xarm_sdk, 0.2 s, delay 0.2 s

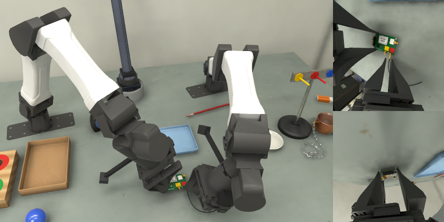R 403 -25 13, 7 60 -79, -99 12 0, 44. L 447 35 28, -20 -48 -85, 11 85 -51, 13. Camera 854 -180 648, -72 27 -64, 35 94 1
right.set_servo_cartesian([403.4, -24.9, 13.4, -180.0, 37.5, -96.9])
right.set_gripper_position(495)
left.set_servo_cartesian([447.0, 35.4, 27.8, -149.3, -6.7, 168.5])
left.set_gripper_position(147)

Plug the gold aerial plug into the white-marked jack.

right.set_servo_cartesian([403.6, -24.7, 13.4, -180.0, 37.5, -96.9])
right.set_gripper_position(382)
left.set_servo_cartesian([445.8, 35.4, 17.1, -149.5, -7.0, 168.4])
left.set_gripper_position(148)
